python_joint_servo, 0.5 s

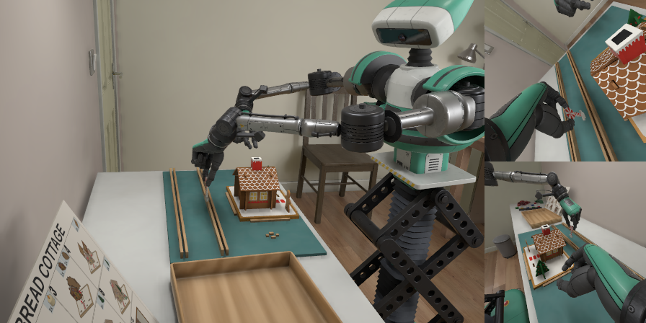R joints 57 74 -61 92 135 -63 -33, 452 -255 960, -34 51 -79, 74 67 11, 9, tips 15 30 124, 15 63 125, 6 44 74, -10 41 66, -22 39 60. L joints 88 15 -88 55 104 -51 -52, 636 -20 931, 21 3 -98, -16 99 0, 13, tips 15 -26 124, 16 -64 126, 6 -44 65, -10 -41 57, -21 -40 52. Torso joints 274. Base. Camera 788 1154 1387, -20 -93 -32, -98 20 5
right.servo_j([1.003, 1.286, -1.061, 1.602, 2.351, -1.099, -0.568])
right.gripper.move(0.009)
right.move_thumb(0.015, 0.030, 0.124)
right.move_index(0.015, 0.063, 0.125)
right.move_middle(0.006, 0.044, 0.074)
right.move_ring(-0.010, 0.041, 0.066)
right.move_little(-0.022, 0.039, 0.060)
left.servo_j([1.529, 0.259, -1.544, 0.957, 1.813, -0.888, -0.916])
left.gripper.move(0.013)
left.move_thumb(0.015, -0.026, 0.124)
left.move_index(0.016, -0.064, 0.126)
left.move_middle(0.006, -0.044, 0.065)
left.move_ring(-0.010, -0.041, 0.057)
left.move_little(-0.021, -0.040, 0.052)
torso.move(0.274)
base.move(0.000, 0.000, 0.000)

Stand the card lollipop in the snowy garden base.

right.servo_j([1.003, 1.286, -1.061, 1.604, 2.351, -1.099, -0.567])
right.move_index(0.015, 0.064, 0.125)
right.move_ring(-0.010, 0.041, 0.067)
right.move_little(-0.021, 0.039, 0.060)
left.servo_j([1.557, 0.295, -1.545, 1.040, 1.798, -0.901, -0.861])
left.gripper.move(0.000)
left.move_thumb(0.017, -0.045, 0.118)
left.move_index(0.019, -0.043, 0.119)
left.move_middle(0.006, -0.045, 0.062)
left.move_ring(-0.011, -0.044, 0.055)
left.move_little(-0.022, -0.042, 0.051)
